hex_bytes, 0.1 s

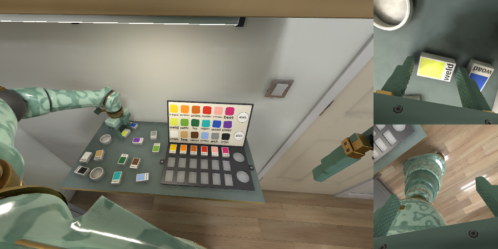R 274 219 77, 0 100 0, 91 0 -41, 110. L -319 545 474, -1 100 -1, 33 1 95, 60. Base. Head 24 46. Camera 565, 0 72 69, 100 0 0

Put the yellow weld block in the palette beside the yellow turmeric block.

8008008008008008000008007FF8007F4805800D18800800800800800
